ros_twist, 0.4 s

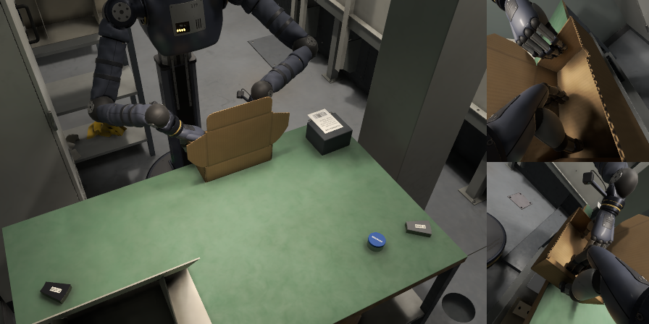R 485 -143 54, 11 0 -99, -3 100 -1, 9, tips 15 34 124, 21 58 125, 4 57 126, -13 57 122, -28 59 109. L 527 24 17, 28 5 -96, -26 97 -3, 81, tips 13 2 124, 20 -94 125, 4 -94 125, -13 -95 121, -27 -96 107. Base. Camera 1567 -478 1150, -63 30 -71, 43 90 0

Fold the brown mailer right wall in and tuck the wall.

right_twist: {linear: {x: 0.000, y: 0.000, z: 0.000}, angular: {x: 0.00, y: 0.00, z: 0.00}}
right_gripper: {position: 0.000}
right_thumb: {thumb_x: 0.006, thumb_y: 0.039, thumb_z: -0.016}
right_index: {index_x: -0.002, index_y: -0.020, index_z: -0.009}
right_middle: {middle_x: 0.002, middle_y: -0.009, middle_z: -0.006}
right_ring: {ring_x: 0.002, ring_y: -0.008, ring_z: -0.003}
right_little: {little_x: 0.000, little_y: -0.009, little_z: 0.000}
left_twist: {linear: {x: 0.000, y: 0.000, z: 0.000}, angular: {x: 0.00, y: 0.00, z: 0.00}}
left_gripper: {position: 0.078}
left_thumb: {thumb_x: 0.000, thumb_y: 0.000, thumb_z: 0.000}
left_index: {index_x: 0.000, index_y: 0.000, index_z: 0.000}
left_middle: {middle_x: 0.000, middle_y: 0.000, middle_z: 0.000}
left_ring: {ring_x: 0.000, ring_y: 0.000, ring_z: 0.000}
left_little: {little_x: 0.000, little_y: 0.000, little_z: 0.000}
cmd_vel: {linear: {x: 0.000, y: 0.000}, angular: {z: 0.000}}
